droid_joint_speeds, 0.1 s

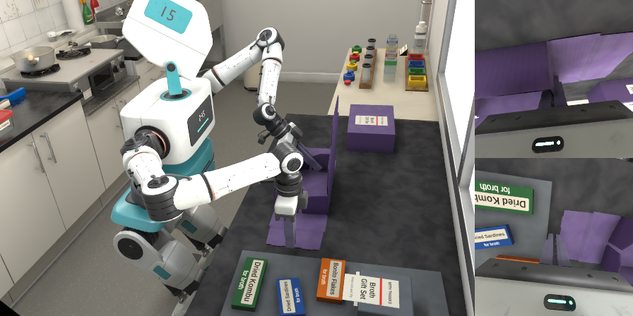R joints 104 54 -96 92 -82 94 -143, 490 -309 39, 1 1 -100, -2 100 1, 6. L joints 123 23 -127 126 57 -65 115, 504 103 20, 68 2 -73, -4 100 -1, 3. Torso joints 199. Base. Camera 674 -1188 832, -29 81 -51, 95 29 -8

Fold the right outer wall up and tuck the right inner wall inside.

[-0.02, 0.00, 0.00, -0.06, 0.02, 0.00, -0.05, 0.96, 0.00, -0.02, 0.01, -0.02, 0.01, 0.00, -0.01, 0.97, 0.000, 0.000, 0.000, 0.00]
